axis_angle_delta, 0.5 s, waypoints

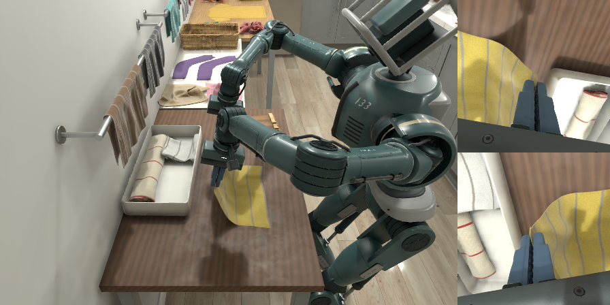R 504 -137 166, 24 0 -97, -97 0 -24, 2. L 508 121 167, 24 1 -97, 97 0 24, 2. Base. Camera 459 842 819, 1 -80 -61, -100 0 -2

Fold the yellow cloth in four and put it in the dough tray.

right position: 1.5 0.0 -4.9; rotation: 0.03 -0.98 0.20 2.4; gripper: 0.0
left position: 1.6 0.0 -4.9; rotation: 0.04 -1.00 0.00 2.3; gripper: 0.0
